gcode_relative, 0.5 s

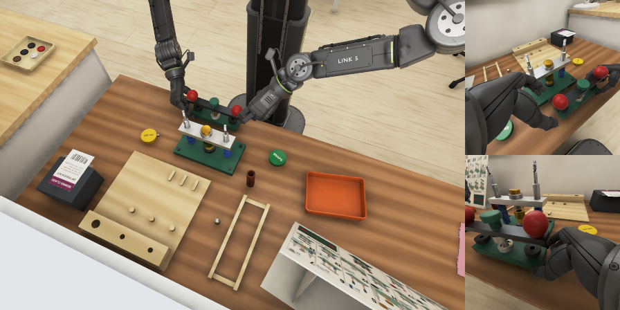R 360 -113 26, 0 67 -74, 100 0 0, 22, tips 12 16 104, 12 64 105, 5 37 53, -8 36 47, -18 35 43. L 363 77 128, -21 -49 -85, -97 21 12, 56, tips 13 -5 105, 20 -73 105, 5 -73 105, -8 -34 56, -18 -33 50. Base. Camera 850 269 798, -43 -22 -87, -41 91 -3

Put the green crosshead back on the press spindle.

T1 G91 G1 X0.0 Y0.0 Z0.0 A0.0 B0.0 C0.0 S7.3
T2 G91 G1 X-0.8 Y-2.1 Z-56.5 A-8.4 B-3.6 C10.1 S56.1
